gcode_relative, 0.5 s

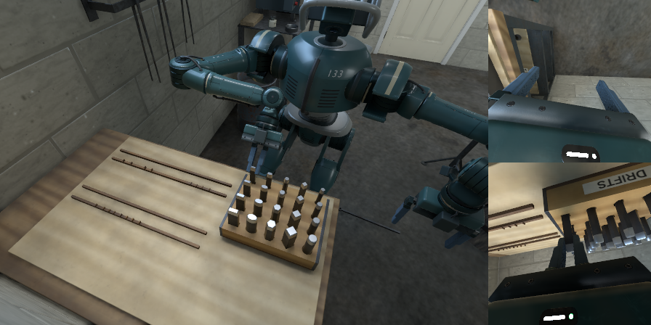R 439 -27 123, 70 13 -71, -19 98 -1, 15. L 379 420 114, 0 0 -100, 0 100 0, 110. Base. Camera 852 190 664, -58 -35 -74, -53 85 1

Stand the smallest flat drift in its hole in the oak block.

T1 G91 G1 X0.1 Y0.0 Z-4.6 A0.0 B0.0 C0.0 S0.3
